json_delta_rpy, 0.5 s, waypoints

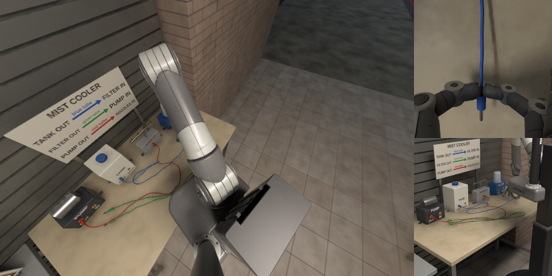R 456 -157 39, 0 0 -100, 100 9 0, 2, tips 0 -16 158, 30 110 169, 0 10 160, -30 104 172. Base. Camera -9 109 917, 39 -37 -85, -68 -73 0

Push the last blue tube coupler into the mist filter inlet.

{"arm": {"position": {"x": 9.7, "y": -2.7, "z": 1.1}, "rotation": {"roll": 0.0, "pitch": 0.1, "yaw": 9.1}, "grip": 0.00, "thumb": {"thumb_x": 0.0, "thumb_y": 4.6, "thumb_z": -2.0}, "index": {"index_x": 0.0, "index_y": -1.0, "index_z": 0.3}, "middle": {"middle_x": 0.0, "middle_y": -7.0, "middle_z": -3.0}, "ring": {"ring_x": 0.0, "ring_y": -5.5, "ring_z": 2.5}}, "base": {"forward": 0.4, "left": 0.0, "turn_left": 0.0}}
